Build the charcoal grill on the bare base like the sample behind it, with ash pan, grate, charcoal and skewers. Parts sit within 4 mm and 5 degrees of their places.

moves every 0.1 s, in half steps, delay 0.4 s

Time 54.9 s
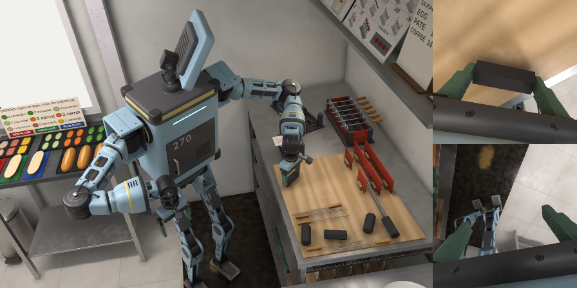C537 R423796524500600500423500436110e349733506 L547820602500600500431500428086e557748677

L502444500
L507420507500498500500
L509414520500494500500
L518412536500490500500
L527420553500486500500
L538438575500480502500
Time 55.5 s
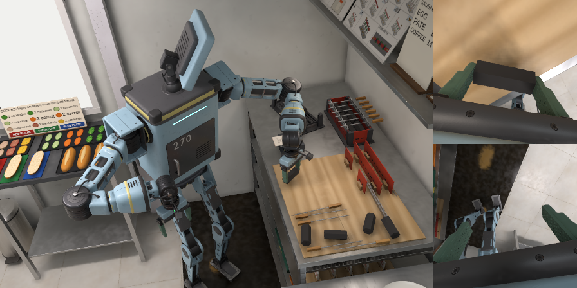C537 R423796524500600500423500436110e349733506 L547812602500600500431500428085e557745678

L547458593502474502500
L553480605502470500500
L554496613500470500500
L551504616500470500500
L546506620500468500500
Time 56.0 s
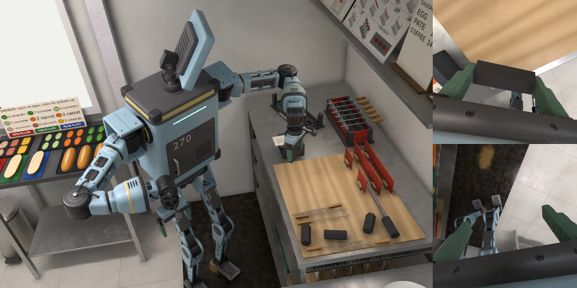C537 R423796524500600500423500436110e349733506 L554792617500600499441499419085e556735692

L539506624500466498500e437456572
L533506627500466500500e434460566
L523508626500468500500e433462559
L514510628502468500500e432462551
L508508629500468500500e431464545
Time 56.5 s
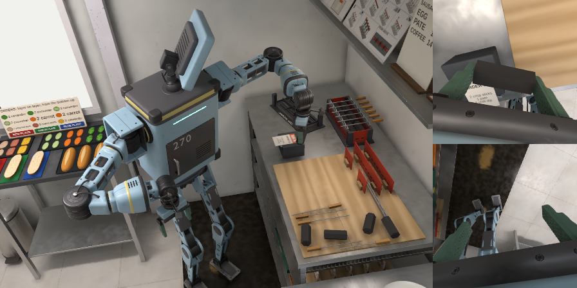C537 R423796524500600500423500436110e349733506 L569792651500600500470499405085e539719720

L500508630500468500500e432466539
L496504629500466498500e431470535
L490508630502466500500e436476530
L488512628500468500500e443484523
L488514626500470500500e450490520
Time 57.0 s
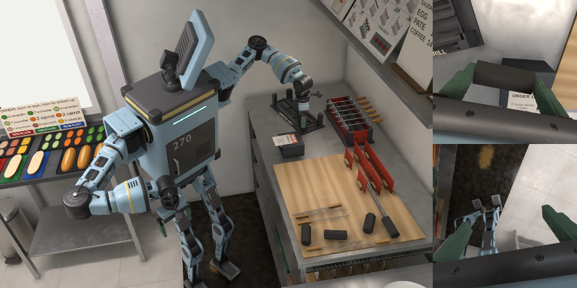C537 R423796524500600500423500436110e349733506 L573794681499600499497499400085e524711731

L488528618500470500500e465502514
L490538606500474500500e478510510
L494544572502482500500e495516505
L496542534
L498526510502498500500
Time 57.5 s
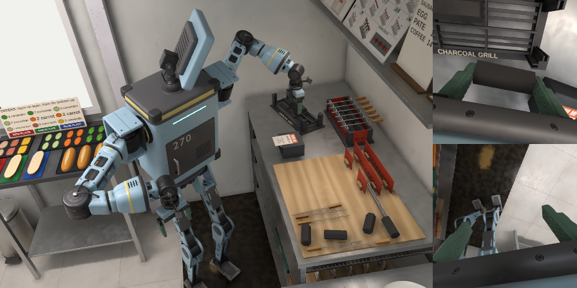C537 R423796524500600500423500436110e349733506 L570799718500600498530498404085e506706740

L500510502
L500500498
hold
hold
hold
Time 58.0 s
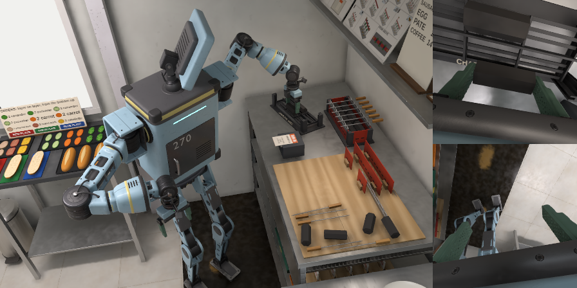C537 R423796524500600500423500436110e349733506 L570807729500600499538499407085e506709740

L503482517
L507470532
L509488540
L508518536
L506540521
L503548507
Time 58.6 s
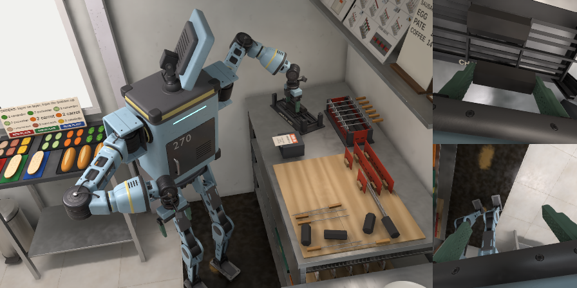C537 R423796524500600500423500436110e349733506 L570805731500600499538499407085e506709740

L500540500
L498524502
L498512500
hold
hold
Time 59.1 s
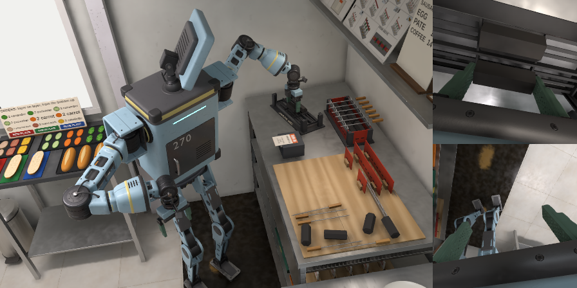C537 R423796524500600500423500436110e349733506 L572813737499600499538499407085e509713740

hold
L500498500500500500510
L500498500500500500503
L500500500
hold
hold
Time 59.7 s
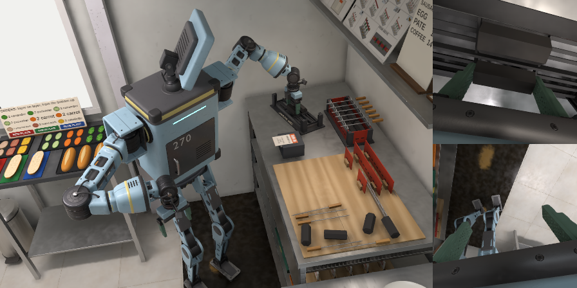C537 R423796524500600500423500436110e349733506 L572814737500600499538499407085e509714740

hold
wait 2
L500480500
L500458500
L500440500
L500432498
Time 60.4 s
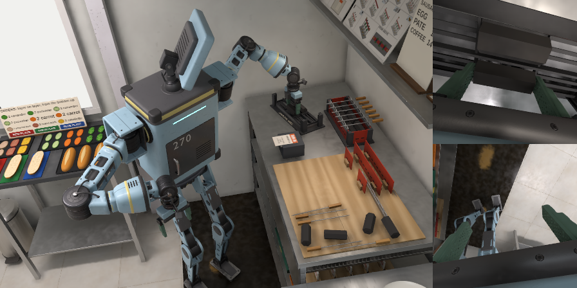C537 R423796524500600500423500436110e349733506 L572814737500600499538499407088e509714740

L500440498
L500458500
L500480500498500500500
hold
hold
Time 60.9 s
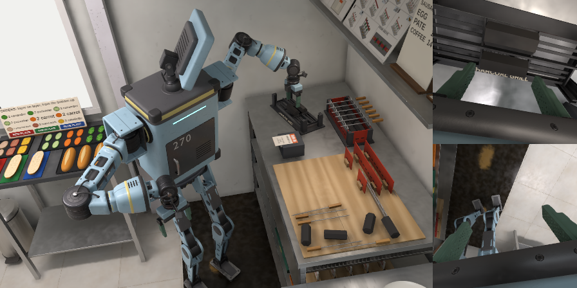C537 R423796524500600500423500436110e349733506 L572800737500600499538499407088e504707741

hold
L500500500 B501500499
B505498493
B514495481
B525491466
L503498492502500500500 B534487453
